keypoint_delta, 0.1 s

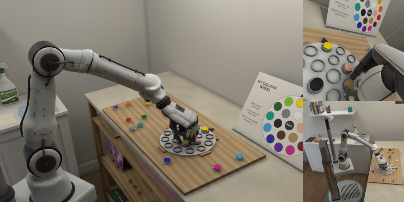R 92 757 1142, 0 100 0, 97 0 -25, 15, tips 22 41 176, 22 90 178, 10 64 89, -14 61 80, -31 59 73. Base. Camera 805, -3 44 90, 100 7 0

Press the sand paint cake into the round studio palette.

R500495501495499501504499498t500498500i500501500m499500500r500500499l501500500 B500500500
